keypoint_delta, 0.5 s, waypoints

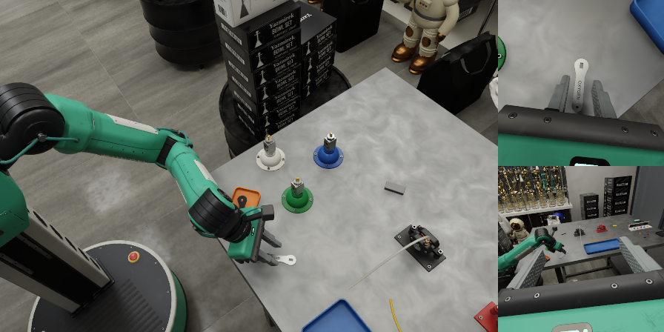R -443 500 -6, 92 7 37, 38 -10 -92, 110. L -26 836 328, 55 83 -12, -21 0 -98, 33. Camera 1722, -8 82 56, 100 10 0

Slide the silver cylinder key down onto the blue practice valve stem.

R500500501 L502506493502500505498500506
